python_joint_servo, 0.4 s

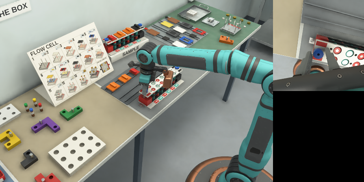R joints -28 -2 106 0 75 163, 565 272 94, 0 0 -100, 71 -71 0, 35. Camera -273 859 1030, 62 -39 -68, -51 -86 3
arm.servo_j([-0.495, -0.027, 1.856, 0.000, 1.313, 2.853])
arm.gripper.move(0.035)

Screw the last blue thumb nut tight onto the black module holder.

arm.servo_j([-0.496, -0.026, 1.856, -0.003, 1.314, 2.141])
arm.gripper.move(0.033)
